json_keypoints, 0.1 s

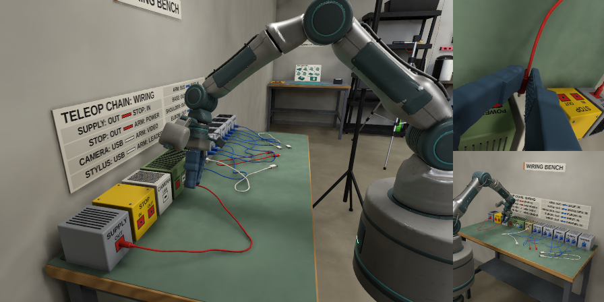R 618 256 888, -7 37 -93, -19 91 37, 8. Base. Camera 186 812 1239, 46 -82 -34, -87 -49 0
{"arm": {"points": [626.6, 212.2, 999.8, 621.0, 243.4, 883.2, 615.7, 269.0, 893.7]}, "base": [0.0, 0.0, 0.000]}

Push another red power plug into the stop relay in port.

{"arm": {"points": [605.2, 252.2, 1021.6, 598.9, 280.7, 904.8, 594.9, 299.3, 911.3]}}
